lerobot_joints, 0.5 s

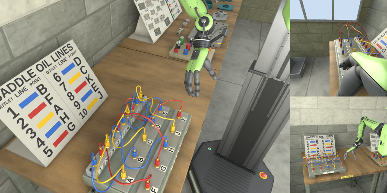R joints -53 96 141 -37 125, 316 -227 195, -2 47 -88, 96 -23 -15, 96, tips 15 -12 123, 21 104 125, 4 106 125, -12 107 121. Torso joints 870. Base. Camera 998 -58 706, -64 -41 -65, -56 83 3
{"j1.pos": -53.4, "j2.pos": 96.2, "j3.pos": 140.6, "j4.pos": -36.6, "j5.pos": 125.3, "grip.pos": 100, "thumb_x.pos": 15.0, "thumb_y.pos": -12.4, "thumb_z.pos": 122.9, "index_x.pos": 20.8, "index_y.pos": 103.8, "index_z.pos": 124.9, "middle_x.pos": 4.0, "middle_y.pos": 106.3, "middle_z.pos": 125.3, "ring_x.pos": -12.2, "ring_y.pos": 106.9, "ring_z.pos": 121.5, "t1.pos": 869.8, "forward.pos": 0.0, "left.pos": 0.0, "turn_left.pos": 0.0}

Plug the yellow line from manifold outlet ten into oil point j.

{"j1.pos": -53.5, "j2.pos": 96.0, "j3.pos": 140.9, "j4.pos": -36.9, "j5.pos": 125.0, "grip.pos": 100, "thumb_x.pos": 15.5, "thumb_y.pos": -12.0, "thumb_z.pos": 122.7, "index_x.pos": 21.2, "index_y.pos": 105.6, "index_z.pos": 124.3, "middle_x.pos": 3.9, "middle_y.pos": 105.6, "middle_z.pos": 125.3, "ring_x.pos": -12.1, "ring_y.pos": 107.1, "ring_z.pos": 121.4, "t1.pos": 869.8, "forward.pos": -2.8, "left.pos": 0.0, "turn_left.pos": 0.0}
